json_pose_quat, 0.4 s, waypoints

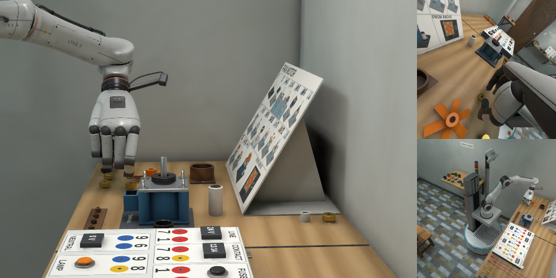R 442 381 29, 1 -1 -100, 17 -99 1, 15, tips 24 41 154, 24 92 157, 9 62 105, -14 57 93, -30 55 85. Base. Camera 672 -1045 390, -4 98 -19, 100 4 0
{"arm": {"position": [0.442, 0.381, 0.029], "rotation": [0.003, 0.996, 0.084, 0.003], "gripper": 0.015, "thumb": [0.024, 0.041, 0.154], "index": [0.024, 0.092, 0.157], "middle": [0.009, 0.062, 0.105], "ring": [-0.014, 0.057, 0.093], "little": [-0.030, 0.055, 0.085]}, "base": [0.000, 0.000, 0.000]}

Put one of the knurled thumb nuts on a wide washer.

{"arm": {"position": [0.444, 0.381, 0.008], "rotation": [-0.002, 0.996, 0.088, 0.000], "thumb": [0.024, 0.042, 0.155], "middle": [0.009, 0.062, 0.106], "little": [-0.030, 0.056, 0.085]}}
